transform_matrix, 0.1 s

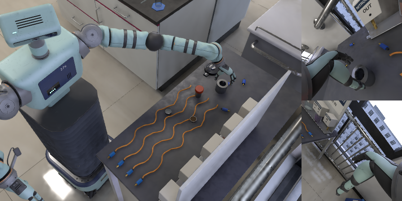R 394 -385 1080, 0 0 -100, 100 0 0, 81, tips 13 -10 103, 18 89 104, 3 90 105. L 616 614 889, 0 -1 -100, -93 -37 0, 69, tips 13 1 105, 20 -80 106, 5 -80 105. Base. Camera 866 -354 2042, -34 45 -83, 79 61 0
right matrix: 0.000 1.000 -0.002 0.394 1.000 0.000 0.000 -0.385 0.000 -0.002 -1.000 1.080; gripper: 0.081; thumb: 0.013 -0.010 0.103; index: 0.018 0.089 0.104; middle: 0.003 0.090 0.105
left matrix: 0.369 -0.930 0.002 0.616 -0.929 -0.369 -0.009 0.614 0.009 0.002 -1.000 0.889; gripper: 0.069; thumb: 0.013 0.001 0.105; index: 0.020 -0.080 0.106; middle: 0.005 -0.080 0.105
base: 0.000 0.000 0.000

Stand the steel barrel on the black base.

right matrix: 0.000 1.000 -0.001 0.395 1.000 0.000 0.001 -0.385 0.001 -0.001 -1.000 1.080
left matrix: 0.372 -0.928 0.001 0.615 -0.928 -0.372 -0.006 0.618 0.006 0.001 -1.000 0.883; thumb: 0.013 0.002 0.105
